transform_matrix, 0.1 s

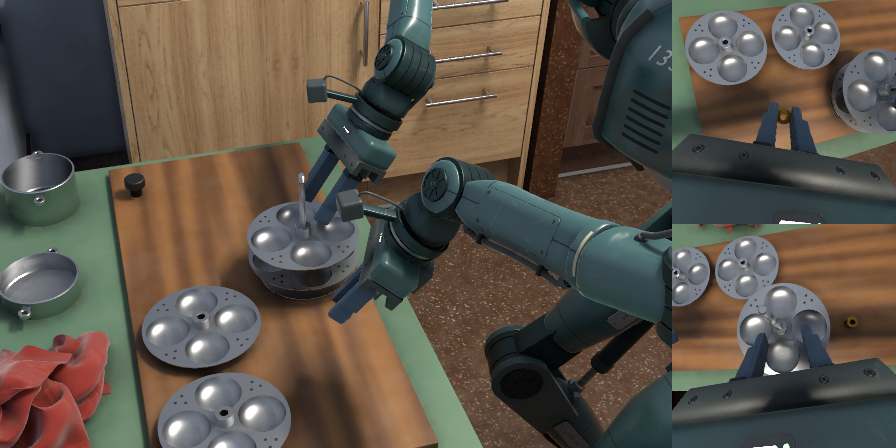R 520 1 898, 55 18 -82, 32 -95 0, 44. L 503 190 890, 56 -13 -82, -24 -97 -1, 17. Base. Camera 581 986 1611, -7 -79 -60, -100 9 0
right matrix: 0.776 0.316 0.547 0.520 0.257 -0.949 0.184 0.001 0.577 -0.002 -0.817 0.898; gripper: 0.044
left matrix: 0.795 -0.243 0.555 0.503 -0.203 -0.970 -0.134 0.190 0.571 -0.006 -0.821 0.890; gripper: 0.017
base: 0.000 0.000 0.000

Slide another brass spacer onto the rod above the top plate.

right matrix: 0.763 0.361 0.536 0.503 0.299 -0.932 0.203 -0.032 0.573 0.005 -0.819 0.909
left matrix: 0.784 -0.294 0.547 0.513 -0.239 -0.956 -0.171 0.143 0.573 0.003 -0.820 0.921; gripper: 0.001
